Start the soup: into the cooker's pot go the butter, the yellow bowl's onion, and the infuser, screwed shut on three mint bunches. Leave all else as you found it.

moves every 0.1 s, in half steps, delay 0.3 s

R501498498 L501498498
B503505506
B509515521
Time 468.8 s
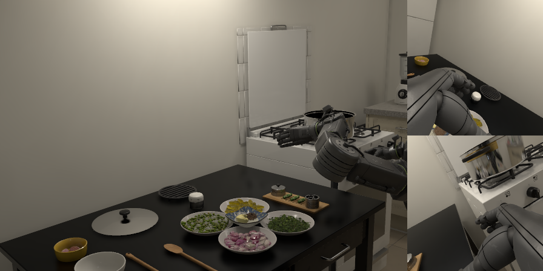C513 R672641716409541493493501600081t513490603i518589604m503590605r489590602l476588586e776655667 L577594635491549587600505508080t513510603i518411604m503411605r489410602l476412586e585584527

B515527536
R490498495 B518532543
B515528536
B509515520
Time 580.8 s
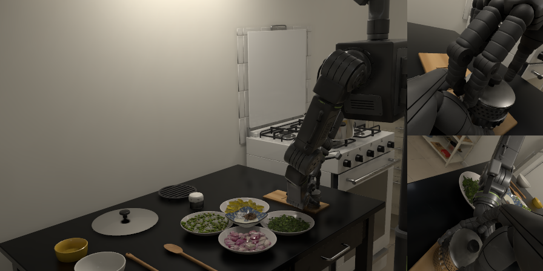C513 R605658672499600500444499417067t513500605i520579605m505579606r492534555l482533550e655553710 L605673673575554539546500411048t512493605i519433605m505432605r491464547l482465542e576597584

R500508500501362498500e417532460
R498512499502372499500
R499514496502386499500
R499510496502412499500
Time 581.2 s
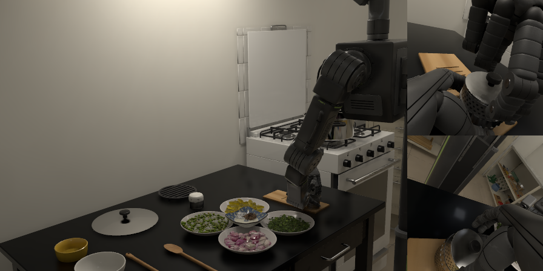C513 R606659673499600500522500402067t513500605i520579605m505579606r492534555l482533550e644557706 L605673673575554539546500411048t512493605i519433605m505432605r491464547l482465542e576598584

R499508496502436499500
R499504496502464499500
hold
hold
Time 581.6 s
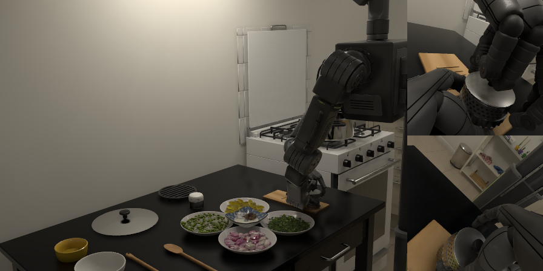C513 R606661673500600500574500433067t513500605i520579605m505579606r492534555l482533550e632560700 L605673673575554539546500411048t512493605i519433605m505432605r491464547l482465542e576598584

hold
R501498498500500500500t500502500i500497500m500498500
Rt500504500i500495500m500495500
Rt499504500
Rt499499500i500495500m500495500
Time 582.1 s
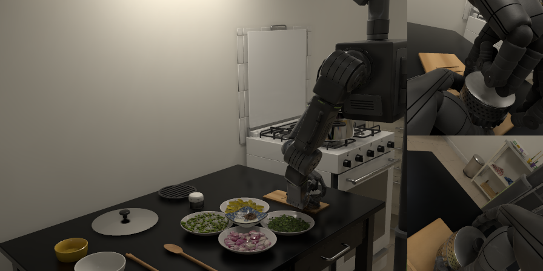C513 R606662673500600500581500442067t513500605i520579605m505579606r492534555l482533550e629561698 L605673673575554539546500411048t512493605i519433605m505432605r491464547l482465542e576598584

Ri500495500m500495500
Rt500499500i500495500m500495500
Ri500495500m500495500
Rt500506500i500498500m500498499
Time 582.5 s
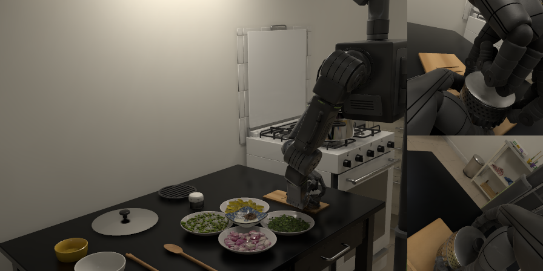C513 R606661673500600500581500442060t513501605i520573605m505574606r492534555l482533550e629561698 L605673673575554539546500411048t512493605i519433605m505432605r491464547l482465542e576598584

Rt501517501i499494500m500494499r500501498l500500498
Rt501526499i499489499m500489498r500500497
R499498498500502500500t501526498i499487499m500487497l501500498
R499498498500518500500t501526497i499486498m500486497r500500498l501500498
R499500498500538500500r500500498
R499500498500568500500r500500498l500500498
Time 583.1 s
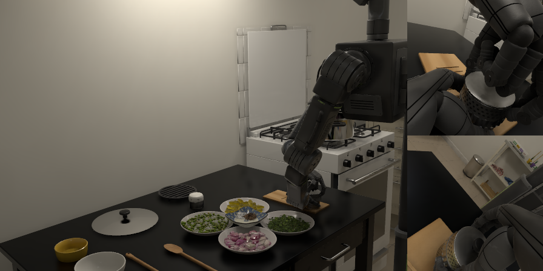C513 R606661673500600500581500442056t513503605i520571605m505572605r492534553l482533549e629561698 L605673673575554539546500411048t512493605i519433605m505432605r491464547l482465542e576598584

R501500498500596500500r500500498l500500498
R501500498500616500500
R499498498500630500500t503524498r500500498l500500498
R500498500500636500500
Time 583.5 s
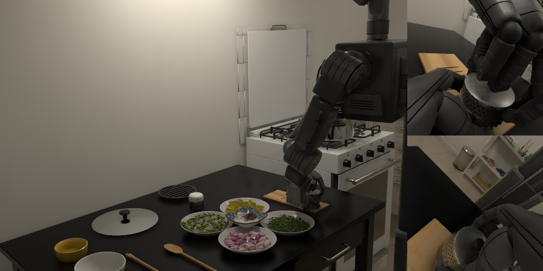C513 R606662672500600500570500428054t511504605i521570605m505571605r492534551l483533547e632561699 L605673673575554539546500411048t512493605i519433605m505432605r491464547l482465542e576597584

R500498500500638500500
R500498500501638502500t504524498r499501499l500501499e587486520
R500498500501638502500
R498498501501638502500
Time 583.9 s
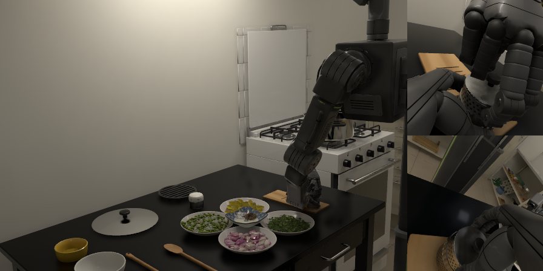C513 R606662672501600500508500400054t512504605i521570605m505571605r492534549l482533544e647561705 L605673673575554539546500411048t512493605i519433605m505432605r491464547l482465542e576597584

R496500501499640502500
R498500501501640502500i497486499r500501499l500501499e509496504
R500498500500640500500e539528491
R505500503501638498500e560556476
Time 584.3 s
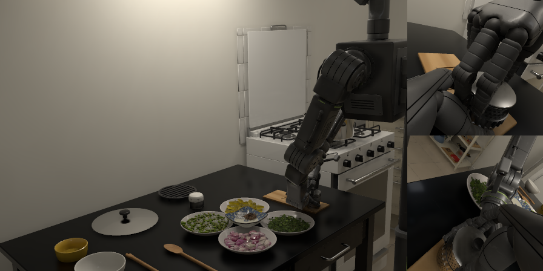C513 R605662672500600500435500424054t513504605i521570605m506571605r491534548l482534544e659558708 L605673673575553539546500411048t512493605i519433605m505432605r491464547l482465542e576597585

R509500502501636496500
R509500502501628498500
R506500500502618499500t500527498m500488498r500501500e504564463
R504500499502594499500
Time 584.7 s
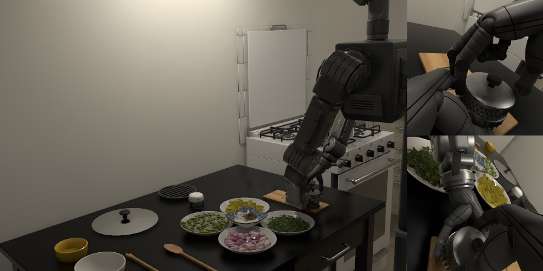C513 R604662672499600499400499493055t514502605i520570605m505570605r492535547l482535543e663561707 L605673673575553539546500411048t512493605i519433605m505432605r491464547l482465542e575597584

R503500497502568499500
R501500498502540499500
Lt503464492m500517496
R501500498t500526497i499486498
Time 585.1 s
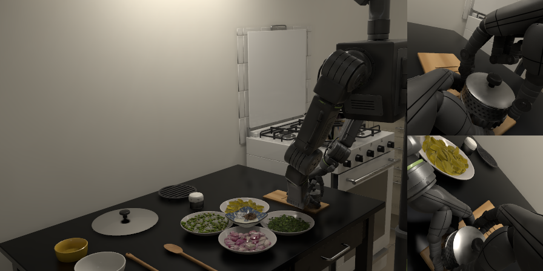C513 R605662673500600499419500558055t514503605i520570605m505570605r492536547l482535543e667571702 L606673673575554539546500411048t512494605i519433605m505432605r491464547l482465542e576598584

hold
hold
hold
Rt499513500i499493500m500493499
